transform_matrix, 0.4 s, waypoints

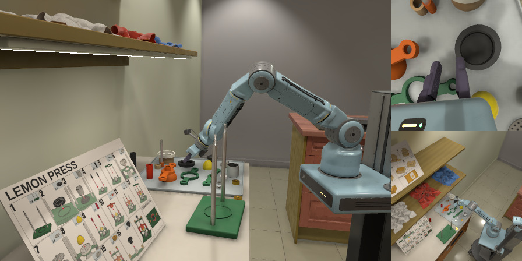R 679 -205 51, 59 -27 -76, -42 -91 -1, 26. Base. Camera 733 1178 495, -6 -97 -22, -100 6 1
matrix: 0.690 -0.425 0.585 0.679 -0.329 -0.905 -0.269 -0.205 0.644 -0.007 -0.765 0.051; gripper: 0.026
base: 0.000 0.000 0.000

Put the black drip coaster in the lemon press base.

matrix: 0.693 -0.418 0.588 0.693 -0.324 -0.908 -0.264 -0.223 0.644 -0.007 -0.765 0.027; gripper: 0.027
